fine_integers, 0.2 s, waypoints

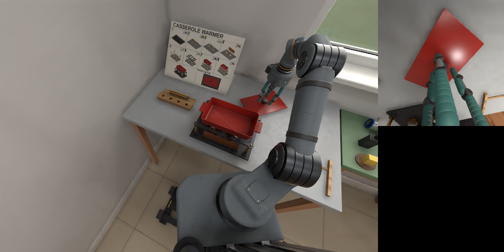R 570 -299 845, 0 0 -100, 1 -100 0, 50. Base. Head -4 58. Camera 9 164 1519, 53 -4 -85, -7 -100 0
57046,-29938,84545,-31412,-101,-25,4994,0,0,0,-708,10134

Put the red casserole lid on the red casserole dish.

57046,-29938,83346,-31412,-101,-25,998,4,3,-1,-720,10135
